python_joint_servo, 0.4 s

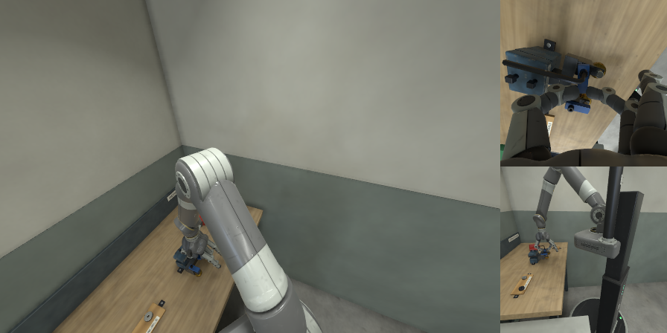R joints -13 37 3 117 -12 30 136, 516 129 104, 0 0 -100, -56 -83 0, 10, tips 0 -19 158, 30 103 173, 0 14 161, -30 101 173. Torso joints 899. Base. Camera 18 115 937, 73 -39 -56, -47 -88 0
arm.servo_j([-0.231, 0.654, 0.051, 2.036, -0.207, 0.525, 2.368])
arm.gripper.move(0.010)
arm.move_thumb(0.000, -0.019, 0.158)
arm.move_index(0.030, 0.103, 0.173)
arm.move_middle(0.000, 0.014, 0.161)
arm.move_ring(-0.030, 0.101, 0.173)
torso.move(0.899)
base.move(0.000, 0.000, 0.000)

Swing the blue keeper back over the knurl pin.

arm.servo_j([-0.090, 0.650, 0.179, 2.065, -0.387, 0.517, 2.010])
arm.gripper.move(0.000)
arm.move_thumb(0.000, -0.014, 0.156)
arm.move_index(0.030, 0.099, 0.175)
arm.move_middle(0.000, 0.005, 0.156)
arm.move_ring(-0.030, 0.094, 0.176)
